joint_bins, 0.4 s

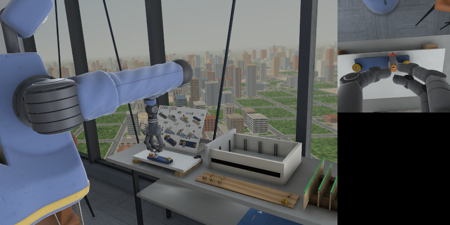R joints 94 -6 -111 74 -70 9 80, 768 247 91, 0 1 -100, -2 100 1, 6, tips 0 -17 159, 15 15 161, -15 9 159. Torso joints 735. Base. Camera -163 -959 684, 64 73 -23, 74 -67 -8

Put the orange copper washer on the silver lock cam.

126 128 127 127 129 127 127 0 128 128 128 128 128 128 128 128 128 128 128 128 128
